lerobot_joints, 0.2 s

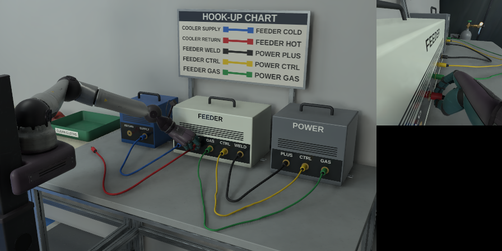R joints -27 89 -69 81 73 22 64, 690 -228 881, 57 -6 -82, -10 -100 0, 11, tips 10 33 124, 23 57 124, 10 60 125, -10 42 57, -22 41 52. Torso joints 737. Base. Camera -819 -1114 1547, 81 49 -31, 51 -86 -2
{"j1.pos": -26.9, "j2.pos": 88.5, "j3.pos": -69.5, "j4.pos": 80.7, "j5.pos": 73.1, "j6.pos": 21.6, "j7.pos": 63.8, "grip.pos": 11, "thumb_x.pos": 10.2, "thumb_y.pos": 32.6, "thumb_z.pos": 123.7, "index_x.pos": 23.3, "index_y.pos": 57.3, "index_z.pos": 124.1, "middle_x.pos": 9.7, "middle_y.pos": 59.6, "middle_z.pos": 125.2, "ring_x.pos": -10.2, "ring_y.pos": 41.6, "ring_z.pos": 56.7, "little_x.pos": -21.7, "little_y.pos": 41.5, "little_z.pos": 51.5, "t1.pos": 737.4, "forward.pos": 0.0, "left.pos": 0.0, "turn_left.pos": 0.0}

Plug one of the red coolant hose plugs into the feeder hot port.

{"j1.pos": -27.1, "j2.pos": 90.6, "j3.pos": -71.9, "j4.pos": 78.1, "j5.pos": 71.3, "j6.pos": 24.2, "j7.pos": 68.8, "grip.pos": 0, "thumb_x.pos": 18.8, "thumb_y.pos": 67.6, "thumb_z.pos": 106.8, "index_x.pos": 20.9, "index_y.pos": 44.1, "index_z.pos": 118.7, "middle_x.pos": 4.8, "middle_y.pos": 41.6, "middle_z.pos": 116.2, "ring_x.pos": -10.4, "ring_y.pos": 41.6, "ring_z.pos": 56.9, "little_x.pos": -21.5, "little_y.pos": 42.1, "little_z.pos": 50.8, "t1.pos": 737.4, "forward.pos": 0.0, "left.pos": 0.0, "turn_left.pos": 0.0}
